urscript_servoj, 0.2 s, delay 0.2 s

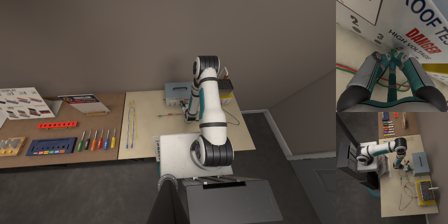R joints 3 68 125 0 -60 108, 532 -24 854, 73 -4 -68, -26 -94 -22, 7, tips 0 -12 147, 12 -4 148, 8 9 148, -5 9 146, -10 -5 147. Torso joints 866. Base. Camera 6 182 1792, 45 -3 -89, -7 -100 0
servoj([0.0505, 1.1870, 2.1861, 0.0028, -1.0543, 1.8844])
rq_move(244)
set_thumb([0.000, -0.012, 0.147])
set_index([0.012, -0.004, 0.148])
set_middle([0.008, 0.009, 0.148])
set_ring([-0.005, 0.009, 0.146])
set_little([-0.010, -0.005, 0.147])
set_torso([0.866])
set_base([0.000, 0.000, 0.0000])

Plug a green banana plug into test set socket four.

servoj([0.0505, 1.1866, 2.1898, 0.0021, -1.0587, 1.8849])
rq_move(230)
set_thumb([0.000, -0.019, 0.146])
set_index([0.018, -0.006, 0.147])
set_middle([0.011, 0.016, 0.147])
set_ring([-0.011, -0.005, 0.134])
set_little([-0.004, 0.006, 0.135])
